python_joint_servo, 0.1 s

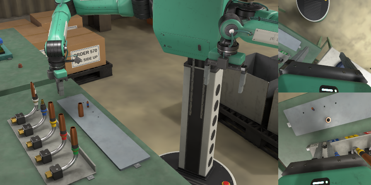R joints 75 76 -92 111 -99 76 -115, 486 -442 136, 0 0 -100, 49 87 0, 16. L joints 90 65 -76 130 99 -100 66, 426 281 331, 0 0 -100, 0 100 0, 110. Torso joints 737. Base. Camera 1501 606 884, -75 -47 -47, -52 85 -1
right.servo_j([1.313, 1.332, -1.603, 1.934, -1.733, 1.330, -2.011])
right.gripper.move(0.016)
left.servo_j([1.568, 1.137, -1.332, 2.273, 1.722, -1.752, 1.151])
left.gripper.move(0.110)
torso.move(0.737)
base.move(0.000, 0.000, 0.000)

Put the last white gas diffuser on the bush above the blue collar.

right.servo_j([1.346, 1.270, -1.573, 1.839, -1.695, 1.381, -2.220])
right.gripper.move(0.000)
